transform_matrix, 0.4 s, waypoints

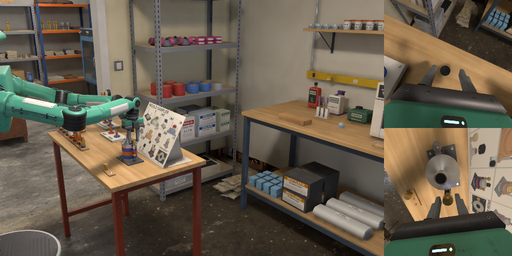R 728 -228 135, -1 -1 -100, 97 22 -1, 35. L 837 326 65, 47 27 -84, 49 -87 -1, 58. Base. Camera 331 -2049 788, 36 88 -30, 93 -38 0
right matrix: -0.225 0.974 -0.007 0.728 0.974 0.225 -0.013 -0.228 -0.011 -0.009 -1.000 0.135; gripper: 0.035
left matrix: 0.734 0.494 0.467 0.837 0.411 -0.870 0.274 0.326 0.541 -0.010 -0.841 0.065; gripper: 0.058
base: 0.000 0.000 0.000

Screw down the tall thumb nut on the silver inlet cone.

right matrix: -0.897 0.441 -0.009 0.728 0.441 0.897 -0.006 -0.226 0.006 -0.009 -1.000 0.136
left matrix: 0.734 0.493 0.468 0.837 0.409 -0.870 0.274 0.326 0.542 -0.009 -0.840 0.066
